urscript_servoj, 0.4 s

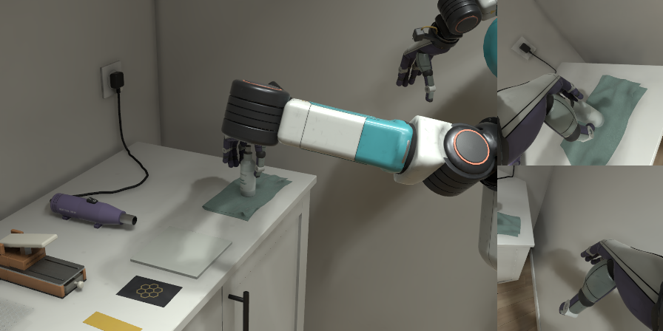R joints 155 18 -119 116 -79 62 -90, 450 19 1117, 0 0 -100, 100 0 0, 93, tips 15 -10 122, 21 103 119, 4 105 123, -13 105 119, -28 101 98. L joints -40 111 36 111 62 -51 67, 556 381 933, 5 1 -100, -96 -26 -5, 54, tips 15 -12 122, 21 -81 123, 4 -80 123, -13 -78 120, -27 -80 107. Torso joints 327. Camera -822 884 1565, 86 -32 -39, -34 -94 1
servoj([2.7136, 0.3194, -2.0740, 2.0281, -1.3716, 1.0867, -1.5773]) # right
rq_move(0) # right
set_thumb([0.015, -0.010, 0.122]) # right
set_index([0.021, 0.103, 0.119]) # right
set_middle([0.004, 0.105, 0.123]) # right
set_ring([-0.013, 0.105, 0.119]) # right
set_little([-0.028, 0.101, 0.098]) # right
servoj([-0.6953, 1.9403, 0.6241, 1.9381, 1.0734, -0.8985, 1.1716]) # left
rq_move(108) # left
set_thumb([0.015, -0.012, 0.122]) # left
set_index([0.021, -0.081, 0.123]) # left
set_middle([0.004, -0.080, 0.123]) # left
set_ring([-0.013, -0.078, 0.120]) # left
set_little([-0.027, -0.080, 0.107]) # left
set_torso([0.327])

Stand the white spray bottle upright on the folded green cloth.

servoj([2.7113, 0.3190, -2.0748, 2.0257, -1.3725, 1.0862, -1.5790]) # right
servoj([-0.6175, 1.9428, 0.6356, 1.9310, 1.1642, -0.9513, 1.1004]) # left
rq_move(113) # left
set_thumb([0.015, -0.014, 0.122]) # left
set_index([0.021, -0.082, 0.123]) # left
set_middle([0.004, -0.081, 0.123]) # left
set_ring([-0.013, -0.082, 0.120]) # left
set_little([-0.027, -0.083, 0.106]) # left
